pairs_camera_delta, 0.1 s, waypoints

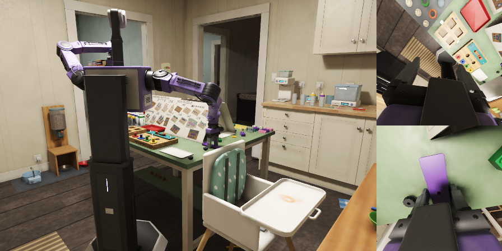R 164 134 1610, 1 97 22, 75 -15 65, 56. L -561 -371 1816, 0 97 23, 98 4 -18, 94. Base. Camera 504, 0 -97 -22

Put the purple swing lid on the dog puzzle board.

R: position x=+0 y=-1 z=+0 rotation rx=+0.0 ry=-0.5 rz=-0.1 grip=-40 | L: position x=+0 y=+0 z=+0 | base forward=+0 left=+0 turn_left=+0.0
